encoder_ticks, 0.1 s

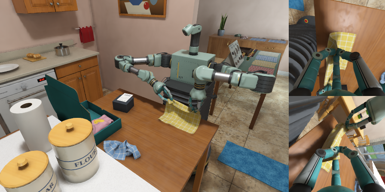R joints 93 50 -105 142 -121 21 -102, 334 7 129, 6 89 -44, 92 13 38, 0, tips 0 2 143, 1 10 149, -10 0 148. L joints 108 47 -94 134 -109 107 90, 351 188 121, 0 0 -100, 79 62 0, 2, tips 0 6 147, 7 -7 147, -9 -7 147. Torso joints 252. Base. Camera 1215 463 710, -69 -53 -50, -61 80 -1
3109,2618,857,3661,675,2286,893,0,0,2,143,1,10,149,-10,0,148,3279,2581,977,3570,807,3266,3075,2,0,6,147,7,-7,147,-9,-7,147,252,0,0,2048

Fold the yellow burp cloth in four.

3101,2603,833,3639,675,2300,878,52,0,25,125,-34,-20,108,31,-18,110,3246,2577,958,3568,772,3244,3084,43,0,-26,124,-28,16,112,28,16,112,252,0,0,2048
